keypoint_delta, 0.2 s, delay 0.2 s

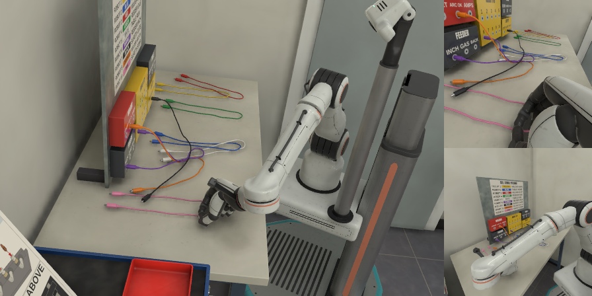R 35 920 1029, -50 87 2, 5 0 100, 0, tips 25 57 155, 26 74 157, 9 62 98, -14 57 88, -30 57 79. Base. Camera 918, 6 55 84, 99 -11 0

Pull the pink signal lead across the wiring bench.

R531490487501499495501499504t500505498i501494497m500500494r500501494l500502495 B500500500
